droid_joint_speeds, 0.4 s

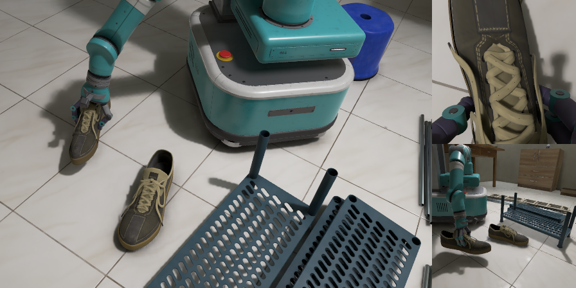R joints 88 89 55 22 24 -8, 117 -542 84, 18 -29 -94, -38 -90 21, 43, tips 0 -30 122, 10 28 123, -10 26 123. Torso joints 8. Camera 941 -470 881, -64 24 -73, 24 96 10

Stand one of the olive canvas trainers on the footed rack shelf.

[0.00, -0.11, 0.15, 0.05, -0.03, -0.04, 0.76, 0.000, 0.000, 0.000, 0.000, 0.000, 0.000, 0.000, 0.000, 0.000, 0.000]
